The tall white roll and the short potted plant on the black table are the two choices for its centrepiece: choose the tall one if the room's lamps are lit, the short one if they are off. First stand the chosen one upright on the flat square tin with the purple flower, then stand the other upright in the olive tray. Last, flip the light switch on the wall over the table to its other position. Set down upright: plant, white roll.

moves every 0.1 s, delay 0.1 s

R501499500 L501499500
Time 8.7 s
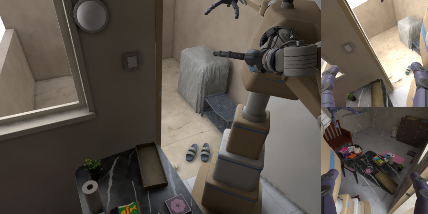C537 R574570533457546423413501550126t500426646i500574647e633565626 L561576420470539587593534517126t500575646i500426647e620594360

R501501500 L501501500
R502506500e497510499 L502506500e509502502
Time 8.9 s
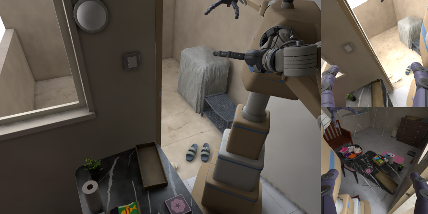C537 R574570533457546423413501550126t500426646i500574647e633565626 L561577420470539587593534517126t500575646i500426647e620594360

R502512500e494520499 L502512500e515506503
R502519500e494527499 L502518500e515511503
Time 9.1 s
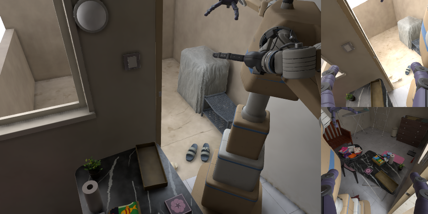C537 R574573532457546423413501550126t500426646i500574647e632569625 L561579420470539587593534517126t500575646i500426647e623595360

R501524501e495529499 L501524500e515515504
R501527500e497530500 L501527500e514517505
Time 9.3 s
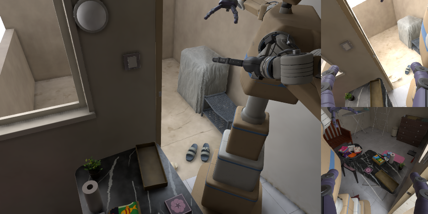C537 R574578533457546423413501550126t500426646i500574647e631575625 L561585420470539587593534517126t500575646i500426647e626598361

R501525500e497528499 L501525501e510517504
R502520500e497524499 L501520500e507516502
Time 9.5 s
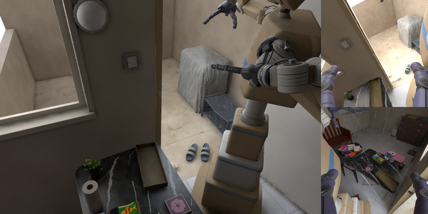C537 R574584532457546423413501550126t500426646i500574647e630581625 L561590420470539587593534517126t500575646i500426647e628601362

R502519500e497523499 L502519500e506516501
R501521500e498525499 L502521500e506518502
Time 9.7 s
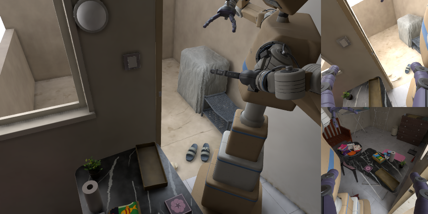C537 R574588533457546423413501550126t500426646i500574647e629586625 L561594420470539587593534517126t500575646i500426647e630604362

R501521500e497525499 L501521500e505518502
R501521500e497524499 L501521500e504518501
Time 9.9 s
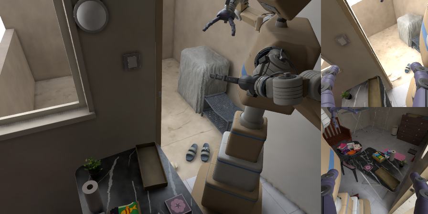C537 R574593533457546423413501550126t500426646i500574647e629591625 L561599420470539587593534517126t500575646i500426647e631608363

R501520500e498523499 L501520500e505517502
R501521500e498525499 L501521500e505518502
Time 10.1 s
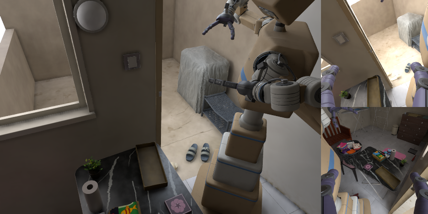C537 R574597532457546423413501550126t500426646i500574647e628596625 L561604420470539587593534516126t500575646i500426647e632612363

R502521501e497526499 L501521500e502521501
R502520500e496525499 L502519500e499523500
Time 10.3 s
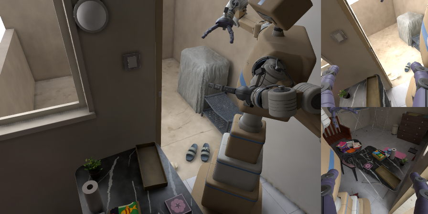C537 R574602533457546423413501550126t500426646i500574647e628601625 L561608420470539587593534517126t500575646i500426647e632616363

R501515500e495521499 L502515500e497522499
R501507500e495512499 L501508500e498513499
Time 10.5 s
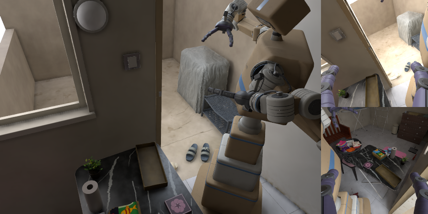C537 R574606533457546423413501550126t500426646i500574647e627606624 L562612420470539587593534517126t500575646i500426647e632621363

hold
hold
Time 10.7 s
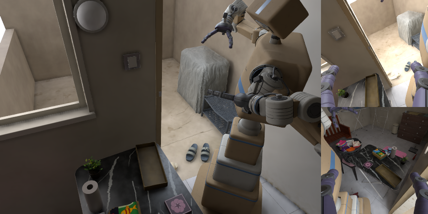C537 R574606533457546423413501550126t500426646i500574647e626607624 L561613420470539587593534517126t500575646i500426647e632622363

hold
hold
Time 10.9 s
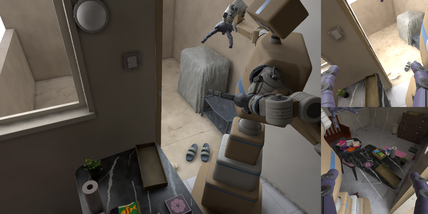C537 R574606533457546423413501550126t500426646i500574647e626607624 L561613420470539587593534517126t500575646i500426647e632622363

R501500500
L492501502501501503500e490506497
L476504505502502509500e477511491
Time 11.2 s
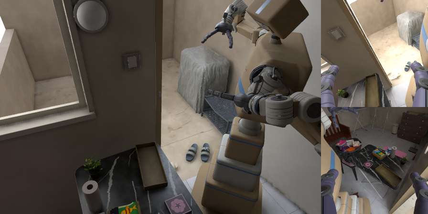C537 R574606533457546423413501550126t500426646i500574647e626607624 L561613420470539587593534517126t500575646i500426647e630623362

L460507507501503515500e469510489
L450508508500503518500e464506488
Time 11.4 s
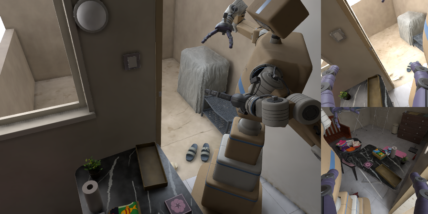C537 R574606533456546423413501550126t500426646i500574647e626607624 L557613421469537588591538516126t500575646i500426647e627624361

L448508509498502519500e463500488
L447507510496501520500e461497489
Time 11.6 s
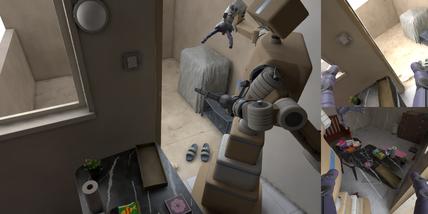C537 R574606532457546423413501550126t500426646i500574647e626607624 L544616423467531589585552513126t500575646i500426647e616625357

L447506510494499520500
L448505510492499519500
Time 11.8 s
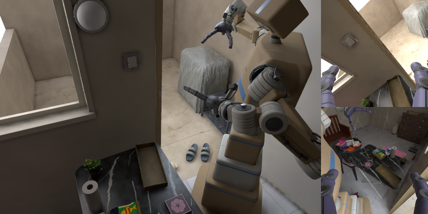C537 R574606532457546423413501550126t500426646i500574647e626607624 L536617424465530589579561511126t500575646i500426647e612624356

L450504510490499517500
L453503510488499516500
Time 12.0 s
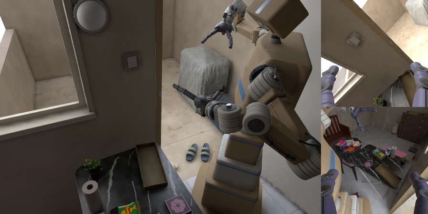C537 R574606532456546423413501550126t500426646i500574647e626607624 L522619427460530587568573506126t500575646i500426647e599620354

L454503509486498516500
L456502509485498515500
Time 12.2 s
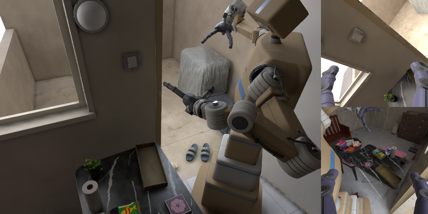C537 R574606532456546423413501550126t500426646i500574647e626607624 L512620429457533584560580499126t500575646i500426647e591616353

L459502509485499514500
L461501509485499513500
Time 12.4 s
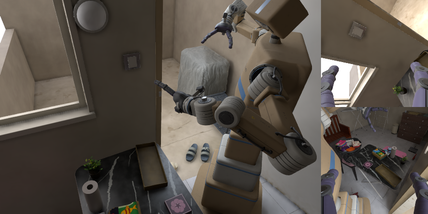C537 R574606532456546423413501550126t500426646i500574647e626607624 L503621430453537580551585491126t500575646i500426647e584612354

L462501508484499512500
L463500508483500512500
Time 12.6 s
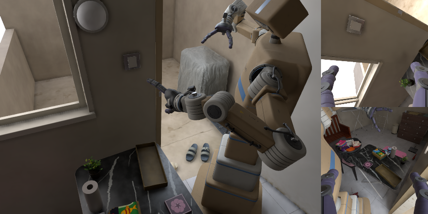C537 R574606532456546423413501550126t500426646i500574647e626607624 L494622432450541576544588482126t500575646i500426647e576609356

L465500508483500511500
L466500508482500510500
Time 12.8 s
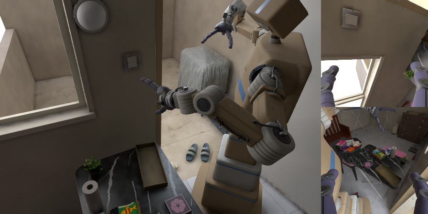C537 R574606532456546423413501550126t500426646i500574647e626607624 L486622433447546571537588471126t500575646i500426647e568606358

L469500508483501510500
L470500508482501510500
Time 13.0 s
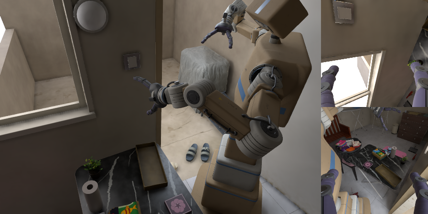C537 R573606532456546423413501550126t500426646i500574647e626607624 L479623435444550566531586460126t500575646i500426647e562604362

L470500507482501509500
L471500507482501509500e472485522
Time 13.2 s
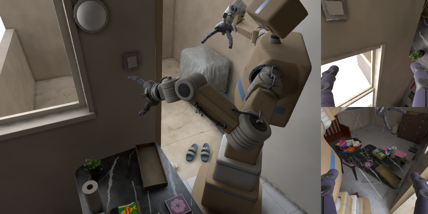C537 R574606532456546423413501550126t500426646i500574647e626607624 L472623436441554560524582449126t500575646i500426647e555601366

L473500507482502508500
L474499507482502508500
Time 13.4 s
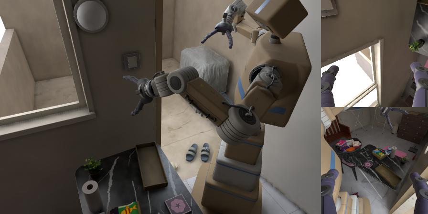C537 R573606532456546423413501550126t500426646i500574647e626607624 L466624437439558554519577439126t500575646i500426647e550598370

L474500507482503508500
L475501507482503508500
